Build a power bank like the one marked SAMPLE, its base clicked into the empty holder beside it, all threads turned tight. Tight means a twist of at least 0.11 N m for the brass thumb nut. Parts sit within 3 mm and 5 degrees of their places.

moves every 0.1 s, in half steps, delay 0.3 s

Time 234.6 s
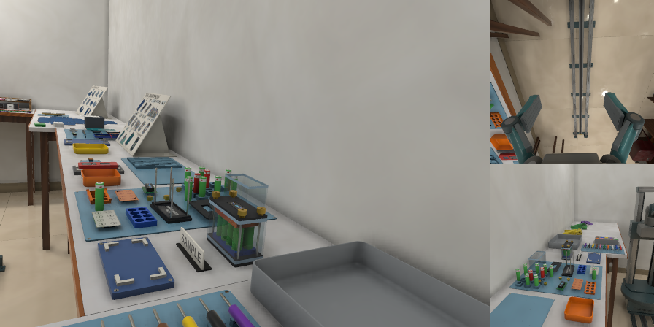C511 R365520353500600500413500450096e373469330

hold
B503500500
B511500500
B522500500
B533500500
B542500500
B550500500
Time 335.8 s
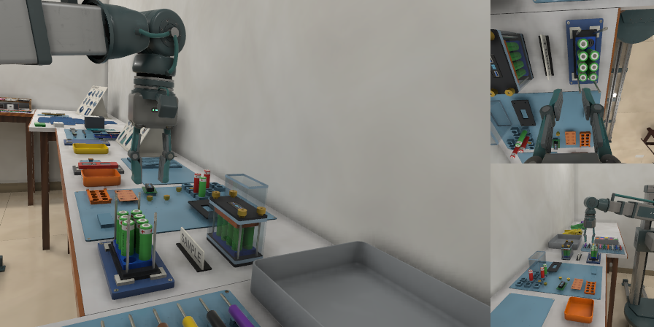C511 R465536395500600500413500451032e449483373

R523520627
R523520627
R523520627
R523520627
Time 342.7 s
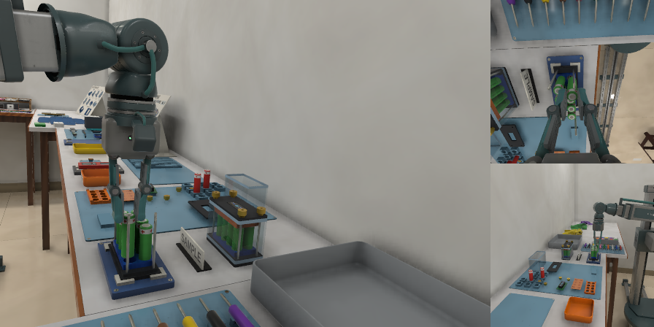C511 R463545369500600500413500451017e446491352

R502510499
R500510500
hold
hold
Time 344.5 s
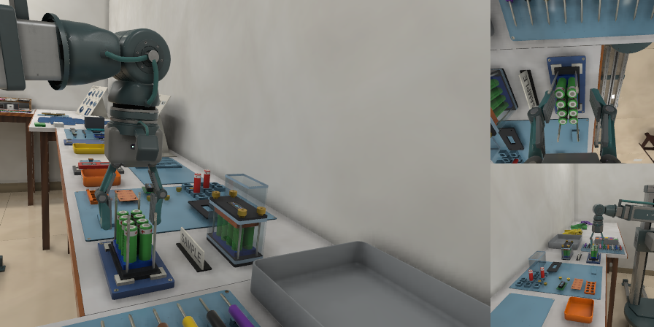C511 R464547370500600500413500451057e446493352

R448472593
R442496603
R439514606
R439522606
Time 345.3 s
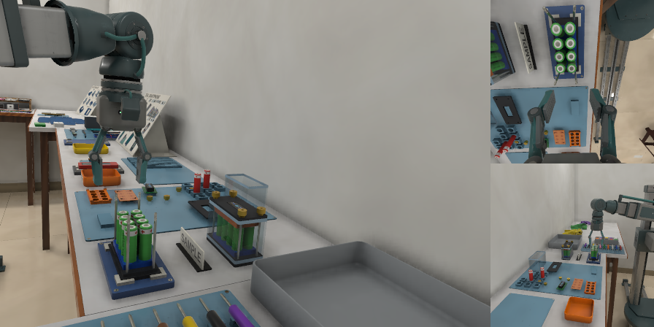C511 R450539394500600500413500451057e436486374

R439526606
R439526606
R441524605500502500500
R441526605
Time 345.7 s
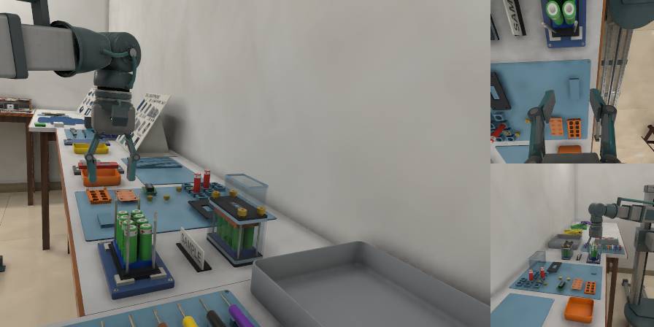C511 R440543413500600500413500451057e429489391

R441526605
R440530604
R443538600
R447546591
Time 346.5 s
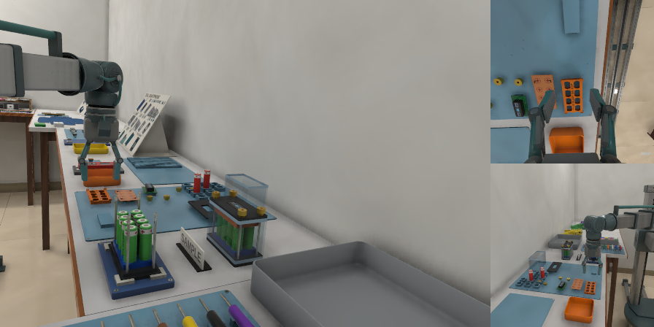C511 R419554449501600499413500451057e412498426

hold
hold
R499512503501498502500
R496524506501496502500
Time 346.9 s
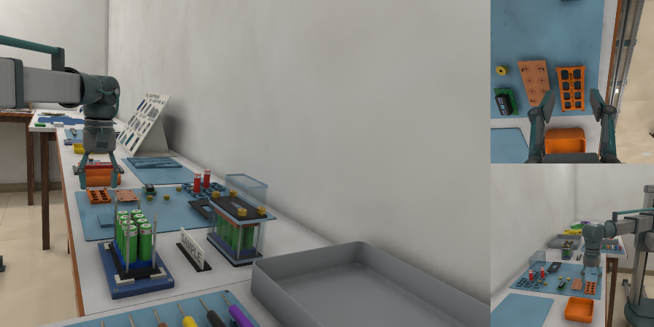C511 R415561455500600499413500451057e410504431

R496530506
R498526505
R501520502
R500514500
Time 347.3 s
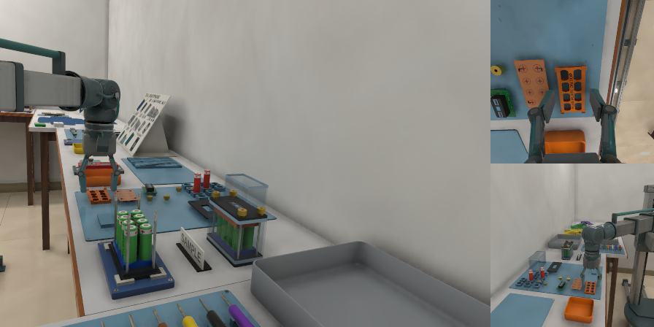C511 R415564456500600500413500450057e410506431

R500508500
hold
hold
hold
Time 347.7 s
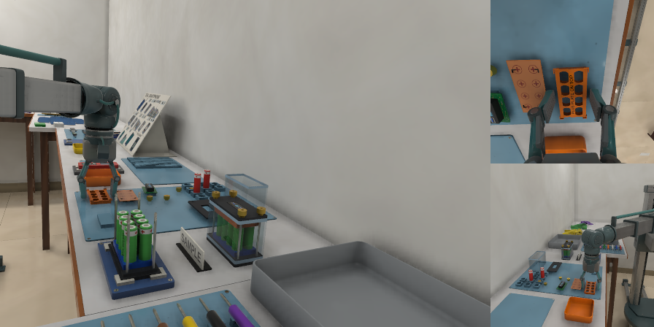C511 R415567456500600500413500450057e410509432

R502500499500500500483
hold
hold
hold
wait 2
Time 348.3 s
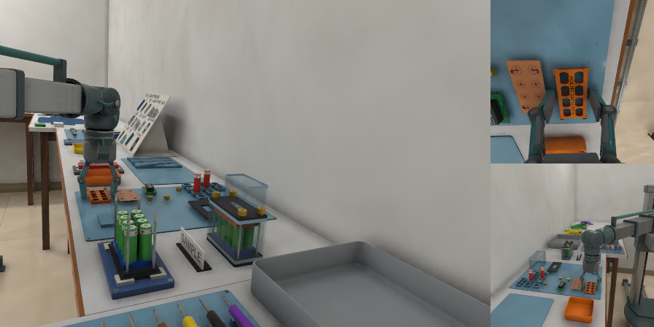C511 R415567456500600500413500450054e410509432

hold
R498500501500500500493
R501484497500500500504
R506456490
R518436469
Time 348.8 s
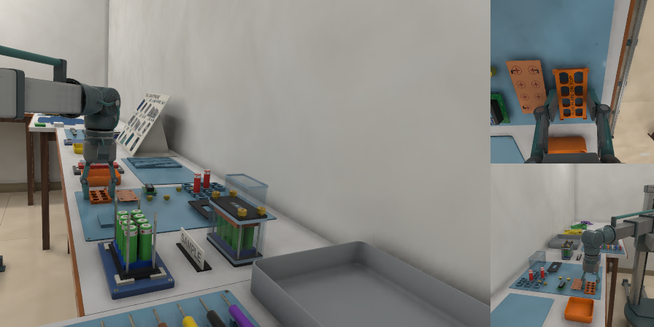C511 R415567456499600500413500450045e410509432

R536430442
R550438417
R561446403
R565452396
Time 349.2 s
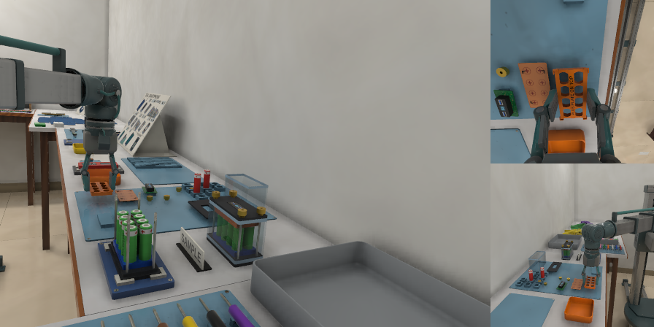C511 R417560453500600500413500450045e411504430

R565456396499498498500
R565456396
R565458396
R565456396
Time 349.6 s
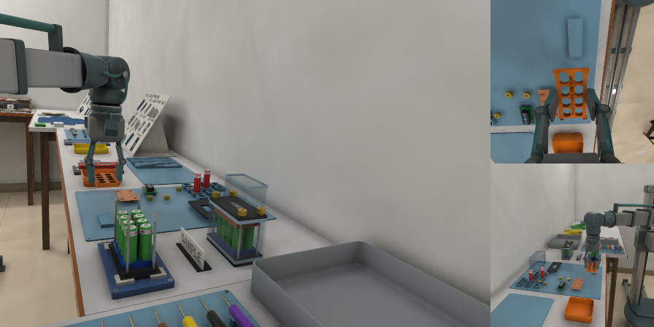C511 R428550436499600500413499450045e419496415

R564458395
R564456395
R564456395
R565456396
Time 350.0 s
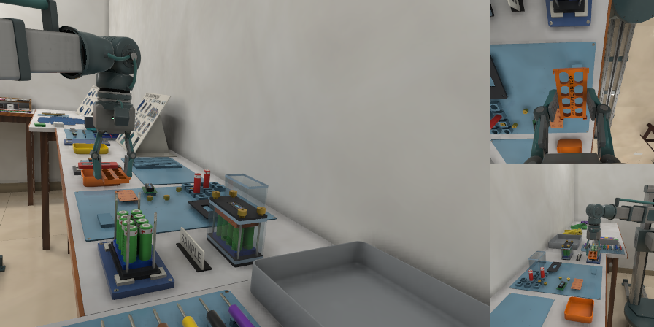C511 R439542418500600500414500449045e428489397

R565458396498498501500
R565462396
R566470395
R556502410
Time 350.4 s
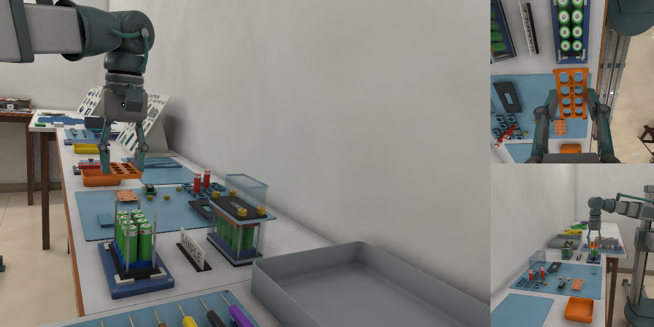C511 R450535399500600500414500449045e436483380

R539552436
R522584467
R509588487
R503564496
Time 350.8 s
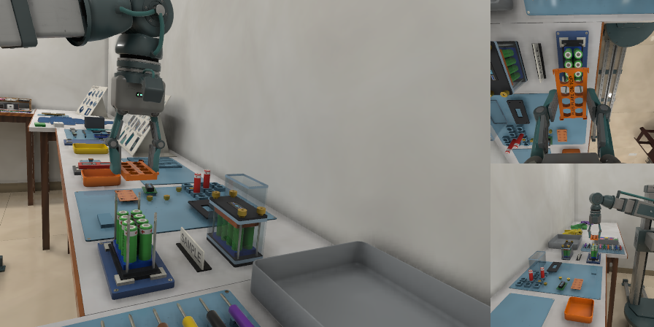C511 R461531382499600500414499448045e445479365

R500534500
hold
hold
hold
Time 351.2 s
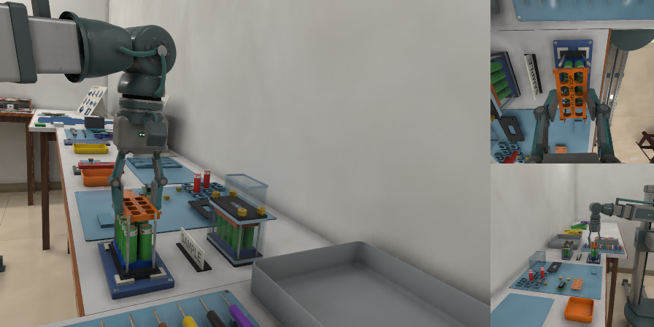C511 R463545379499600499414499448045e447490361

R499502498
R500504496
R497506495500504500500
R494506496500506500500
R495508498
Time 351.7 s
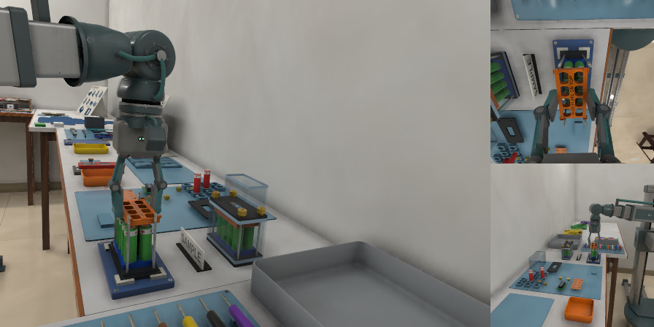C511 R463546379499600500414499448045e447492361

R497510499
R500512500
R500512500
R500510500
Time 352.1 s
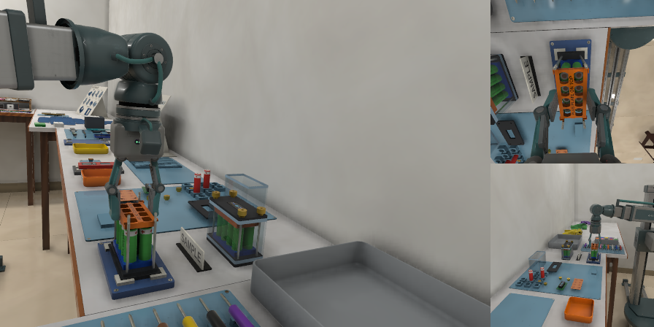C511 R462548378499600500413499451045e446493360

R500508500
R500506500
hold
hold
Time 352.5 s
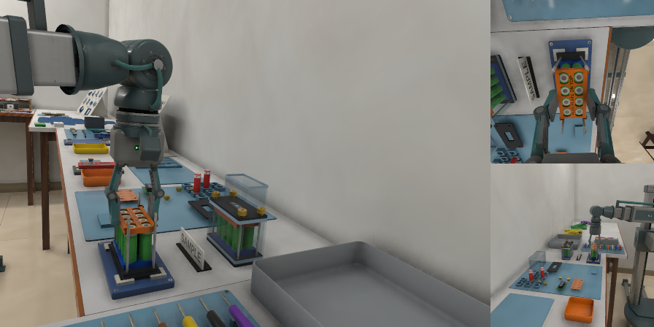C511 R462549378499600500413499451045e446494360

R500502500500500500511
hold
hold
hold
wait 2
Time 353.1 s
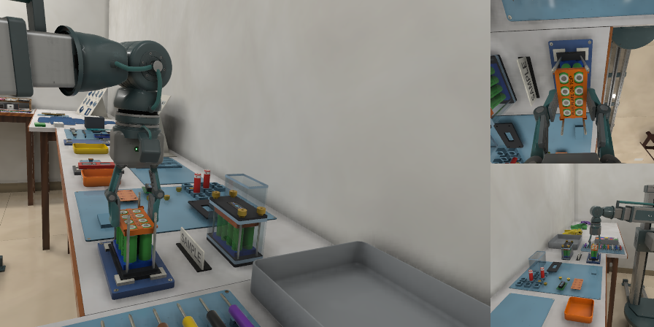C511 R462550378500600500413500451046e446495360

R499484503
R498454505
R491428522497500499500
R482420549494500496500
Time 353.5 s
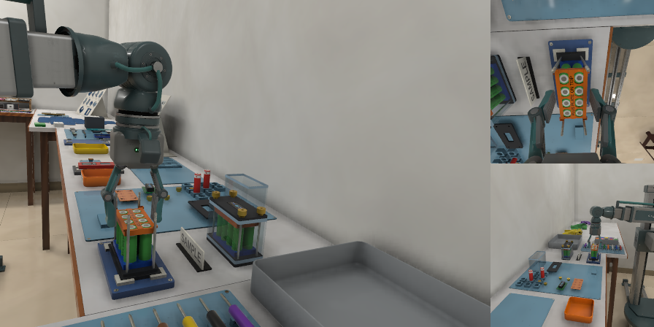C511 R462549378499600500413499451056e446494360

R469438578490500494500
R461474602485500492500
R456508614482500491500
R455528616481500489500
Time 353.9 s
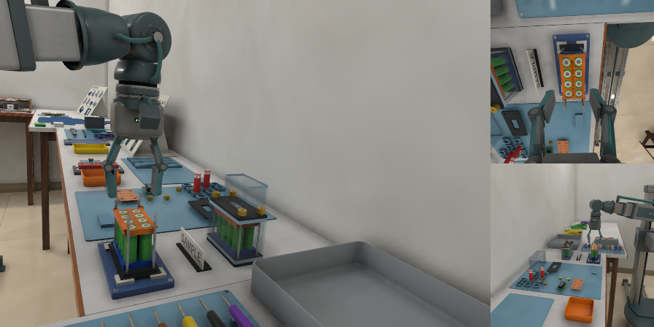C511 R460538384501600498413500451056e445487364

R455538616480500487500
R454540614478500487500
R455540616478500487500
R455540616478498487500
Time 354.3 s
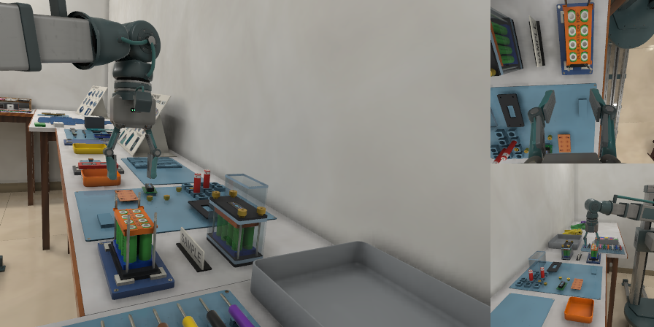C511 R453539403507599487413499451056e438485386

R454540614479498488500
R454540614479500488500
R454542614479500488500
R455540616480500487500
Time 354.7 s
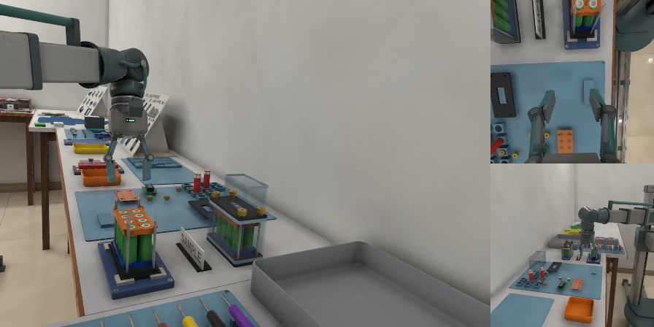C511 R445546424515595473413500450056e428493412

R454540614481500489500
R456538614484500490500
R460536603485500492500
R467530586490500494500
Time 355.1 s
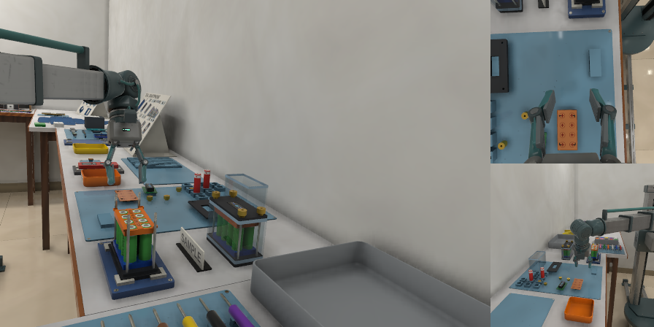C511 R437553444522589461413500450056e419501439

R478522558494500496500
R488512530
hold
R499500503500500500500
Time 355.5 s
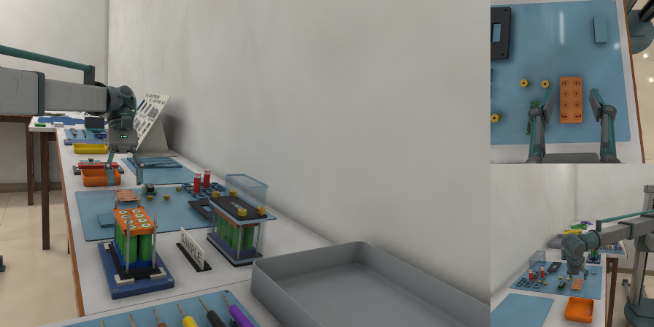C511 R430559461527584453413500450056e411510462

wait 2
R502506499
R502510499
R501516502500502500500
R498518505500504500500
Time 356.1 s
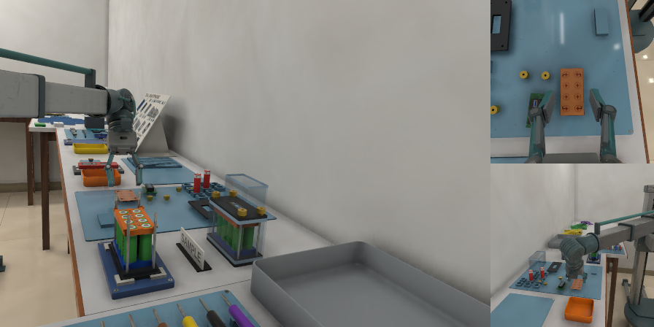C511 R429560464527584453413500450056e409511466

R498520505
R499522503
R500520500
R500516500
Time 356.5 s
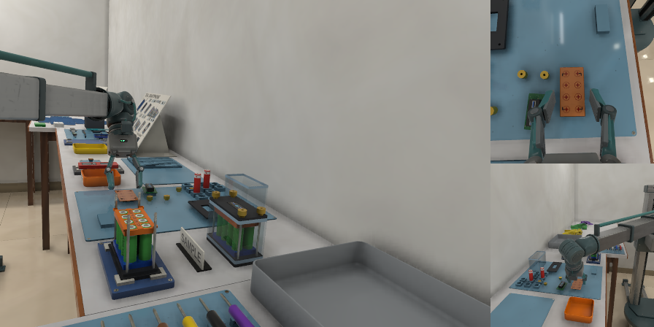C511 R429563464527584452413500451056e409513467

hold
hold
hold
R500500500500500500483
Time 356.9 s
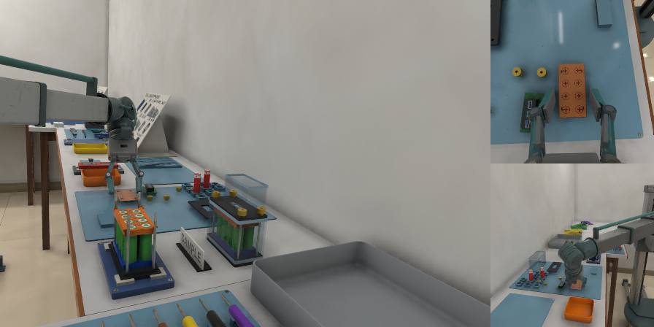C511 R429566464526584452412500452056e410517467

hold
hold
hold
hold
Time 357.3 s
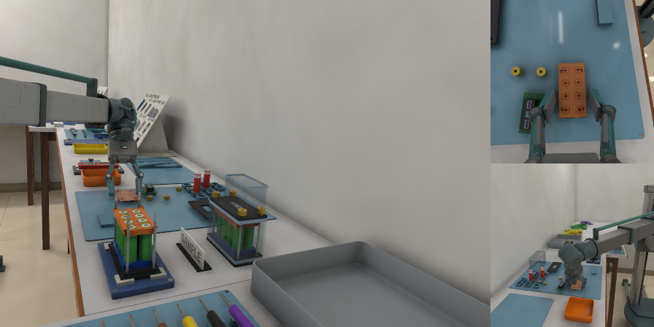C511 R429567465526584452412500452053e410517467

hold
R500496500500500500492
R505474502503496501500
R512450505507490501500
R521444510513482500500
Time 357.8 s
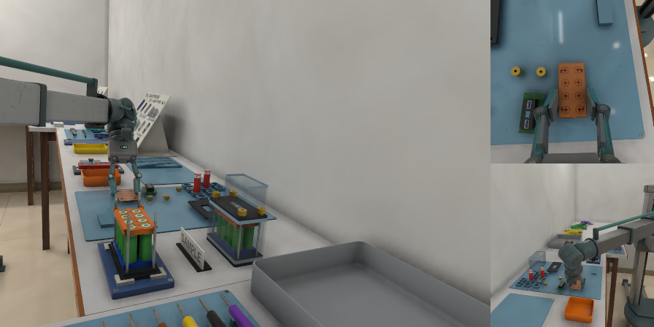C511 R429567465526584452412500452045e410517467

R529454514520474499500
R533468517525470501500
R533476517526468503500
R529482517527466505500
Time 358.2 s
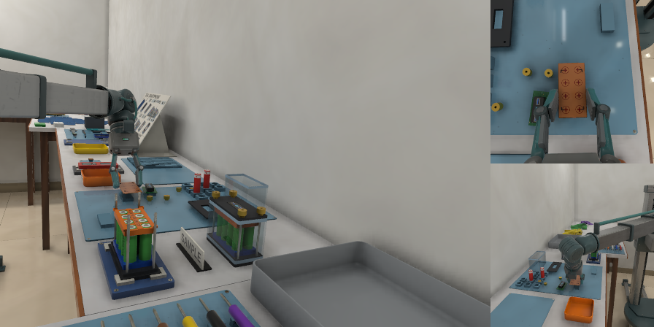C511 R431560465528586457415501447045e410510465

R526486516527466505500
R525488514525466505500
R525488514526466507500
R525490514524466508500
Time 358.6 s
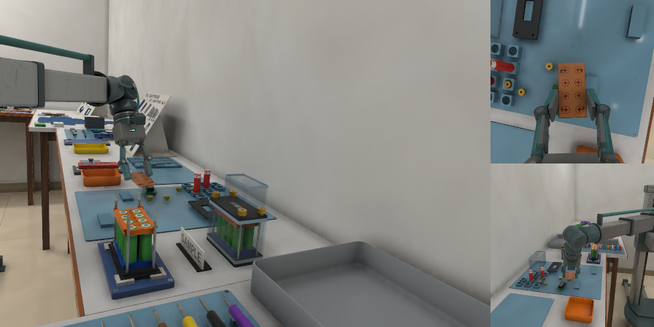C511 R436555468533591476426509433045e412503457

R522492513525466510500
R522492513523466511500
R521492512523468511500
R522492513522468513500
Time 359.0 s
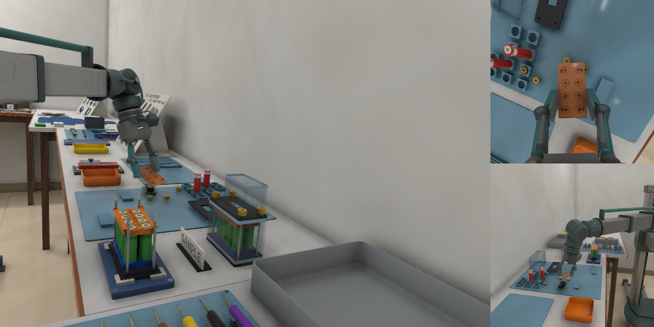C511 R441553471531595500443519420045e418499446

R521492512522468513500
R521492512521466514500
R521494512521466514500
R520494513521466516500
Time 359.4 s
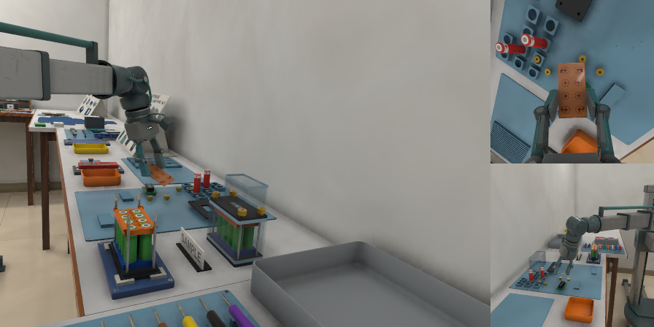C511 R445552473524596517457526414045e424498440

R520494513520466517500
R520494513519466520500
R521494512517468521500
R521494512517468521500
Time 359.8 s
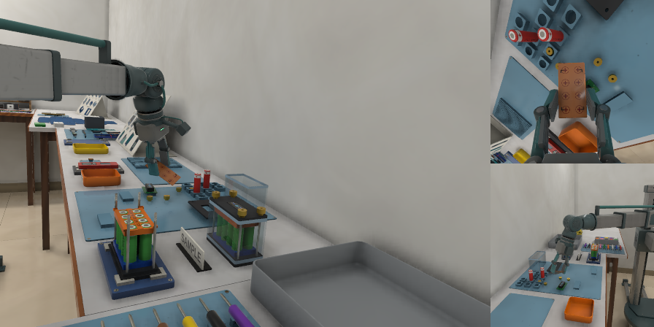C511 R448551476510594532472534410045e434498434

R521492512517466521500
R521492512515466521500
R521494512513466522500
R524494513513468522500
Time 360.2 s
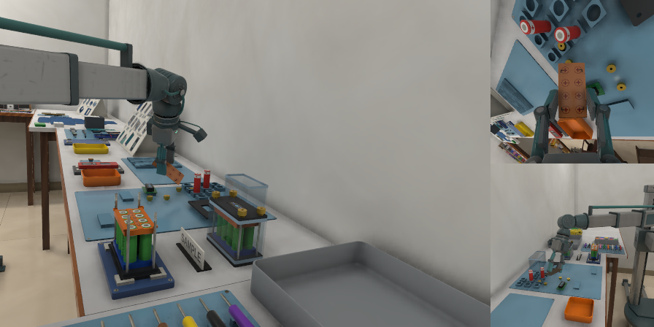C511 R452550478491590543486541410045e446499431

R526494512513468522500
R529494513512466523500
R529498513510466524500
R527508513508470521500
